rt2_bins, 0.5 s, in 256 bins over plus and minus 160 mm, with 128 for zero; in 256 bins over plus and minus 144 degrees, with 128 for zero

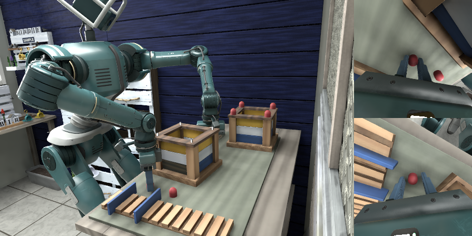R 367 -163 28, 1 0 -100, -61 80 -1, 43. L 454 169 28, 0 1 -100, -93 -36 0, 24. Base. Camera 820 -773 451, -47 84 -27, 88 47 -6

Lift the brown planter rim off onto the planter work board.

0 128 127 182 128 128 128 156 128 128 128 128 128 128 219 128 128 128
